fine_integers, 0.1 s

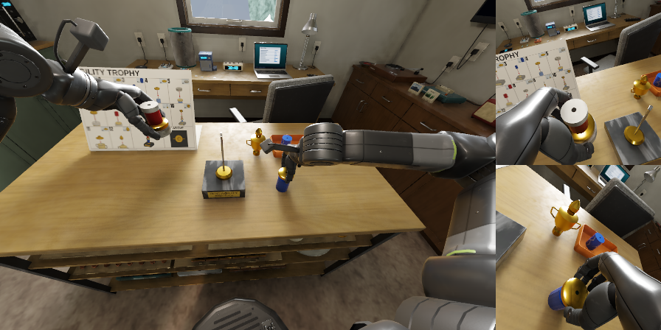R 445 -277 81, 0 0 -100, 93 -38 0, 45, tips 15 17 124, 21 77 125, 4 77 125, -12 71 122, -27 73 109. L 550 58 237, -8 -45 -89, -98 18 0, 50, tips 16 -15 124, 22 -79 125, 4 -81 125, -12 -75 122, -27 -77 110. Base. Camera 156 -29 469, 65 -26 -71, -32 -95 5
44470,-27676,8096,-26053,-17534,28,4500,1497,1699,12412,2120,7709,12526,382,7687,12488,-1245,7099,12196,-2743,7316,10903,54999,5780,23655,17632,-21083,4242,4973,1590,-1530,12420,2158,-7948,12539,371,-8059,12486,-1221,-7472,12176,-2739,-7679,10963,0,0,0

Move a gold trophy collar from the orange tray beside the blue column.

44493,-27613,7523,-26049,-17532,25,3001,1538,3081,12203,2026,6754,12355,415,7168,12393,-1247,7094,12199,-2738,7302,10903,54991,5802,23711,17631,-21084,4250,3516,1795,-3641,12015,2034,-6621,12351,370,-7379,12389,-1219,-7451,12172,-2734,-7663,10964,2,0,2
